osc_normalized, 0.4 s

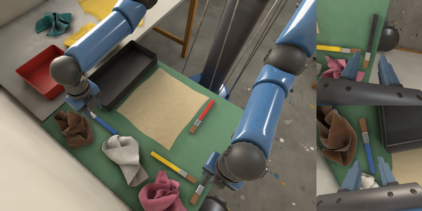R 666 -205 909, 0 0 -100, -100 0 0, 38. L 599 255 909, 0 0 -100, -1 100 0, 42. Base. Camera 763 158 1503, -38 -28 -88, -60 80 1

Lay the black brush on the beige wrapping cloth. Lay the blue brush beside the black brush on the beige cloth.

[0.003, 0.000, -0.250, 0.000, 0.000, 0.000, 0.19, -0.004, -0.001, -0.246, 0.000, 0.000, 0.000, 0.11, 0.000, 0.000, 0.000]
